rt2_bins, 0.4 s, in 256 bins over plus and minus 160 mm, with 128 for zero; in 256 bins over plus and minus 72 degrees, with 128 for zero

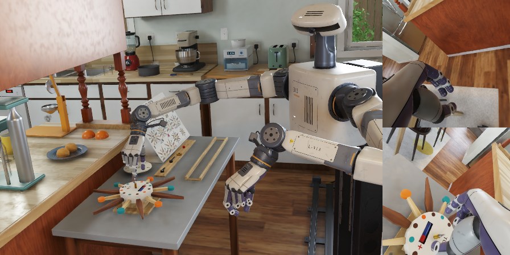R 685 -288 952, 1 0 -100, 57 82 0, 38, tips 16 10 125, 15 83 125, 6 44 74, -10 40 65, -21 39 59. L 499 269 1016, 0 0 -100, -100 0 0, 17, tips 15 -31 125, 23 -63 126, 7 -63 125, -10 -41 66, -22 -39 59. Base. Camera 906 1236 1593, -27 -91 -30, -95 30 -8

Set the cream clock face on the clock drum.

0 128 128 128 128 128 128 103 128 116 128 128 142 128 128 128 128 128 128 128 128 128 128 128 128 128 128 128 128 209 128 128 128 128 128 128 128 128 128 128 128 128 128 128 128 128 128 128
